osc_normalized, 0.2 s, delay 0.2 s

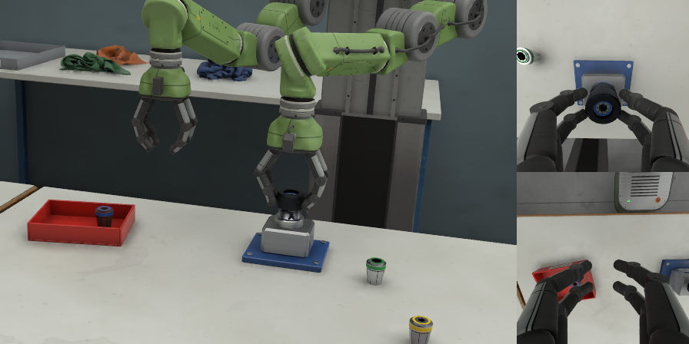R 442 -363 158, 0 0 -100, 0 100 0, 31, tips 18 -23 147, 18 24 147, -18 23 147, -18 -23 147. L 534 -99 109, 0 0 -100, -2 -100 0, 45, tips 18 31 146, 18 -30 146, -18 -31 147, -18 30 147. Base. Camera 1787 73 544, -94 -18 -30, -20 98 5

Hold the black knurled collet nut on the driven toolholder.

[0.000, 0.000, 0.000, 0.000, 0.000, 0.000, 0.52, 0.000, 0.000, 0.000, 0.000, 0.000, 0.000, 0.000, 0.000, 0.000, 0.000, 0.000, 0.000, 0.001, -0.001, 0.002, 0.000, 0.000, 0.700, 0.29, 0.000, 0.000, 0.000, 0.000, 0.000, 0.000, 0.000, 0.000, 0.000, 0.000, 0.000, 0.000, 0.000, 0.000, 0.000]
